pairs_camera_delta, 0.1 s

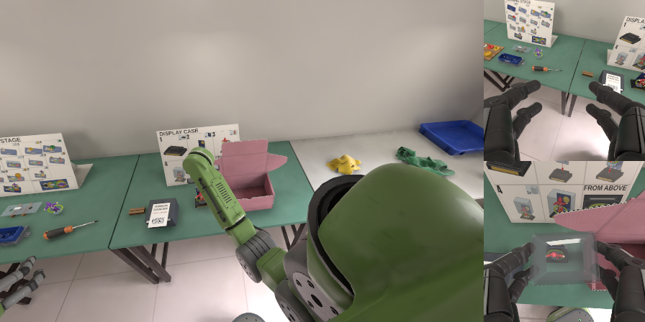R -159 63 820, -12 23 97, 98 -14 15, 77, tips 18 -47 146, 18 46 146, -18 47 147, -18 -46 146. L -513 257 425, -34 -11 93, 91 -30 30, 65, tips 19 41 147, 18 -41 147, -18 -41 147, -18 41 147. Base. Head -37 45. Camera 848, 0 -71 -71

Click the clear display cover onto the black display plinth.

R: position x=-31 y=+8 z=+31 rotation rx=-1.5 ry=+1.5 rz=+0.9 grip=-15 thumb thumb_x=+0 thumb_y=+41 thumb_z=-11 index index_x=+0 index_y=-59 index_z=-22 middle middle_x=+0 middle_y=-59 middle_z=-22 ring ring_x=+0 ring_y=+59 ring_z=-23 | L: position x=+0 y=+0 z=+0 grip=+1 thumb thumb_x=+0 thumb_y=+0 thumb_z=+0 index index_x=+0 index_y=+0 index_z=+0 middle middle_x=+0 middle_y=+0 middle_z=+0 ring ring_x=+0 ring_y=+0 ring_z=+0 | base forward=+0 left=+0 turn_left=+0.0 | head pan=+0.2 tilt=+0.0
